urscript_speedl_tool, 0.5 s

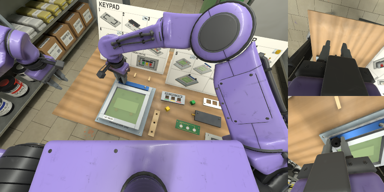R -117 502 343, 0 100 0, 88 0 -47, 29. L -376 434 277, 0 100 0, 30 0 95, 36. Base. Head 0 64. Camera 1447, 0 90 44, 100 0 0

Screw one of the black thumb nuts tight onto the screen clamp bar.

speedl(in_tool([0.000, 0.000, 0.000, 0.00, 0.00, 0.45]), a=5) # right
rq_move(252) # right
speedl(in_tool([0.000, 0.000, 0.000, 0.00, 0.00, 0.00]), a=5) # left
rq_move(159) # left
set_base([0.000, 0.000, 0.000])
set_head([0.00, 0.00])
